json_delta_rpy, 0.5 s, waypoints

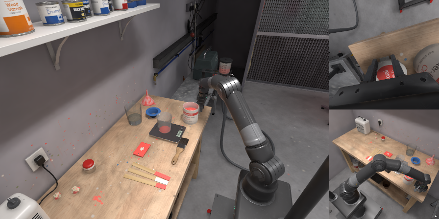R 486 -510 27, 0 -1 -100, 1 100 -1, 38. Camera 244 702 876, 35 -74 -58, -91 -40 -3

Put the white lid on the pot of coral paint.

{"arm": {"position": {"x": -0.2, "y": 0.1, "z": -19.9}}}
